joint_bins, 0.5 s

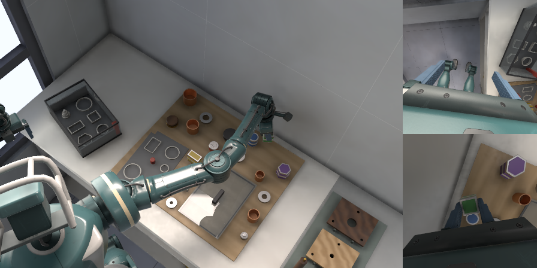R joints 86 109 -90 45 80 -82 65, 47 -849 901, -16 -20 -97, -79 61 0, 36. L joints 108 4 -91 74 -73 96 -109, 463 -42 1028, 0 0 -100, 0 -100 0, 110. Torso joints 331. Base. Camera -497 -93 2386, 40 -31 -86, -58 -81 3

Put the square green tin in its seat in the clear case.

118 148 157 229 122 97 182 76 128 128 128 128 128 128 128 255 128 128 128 128
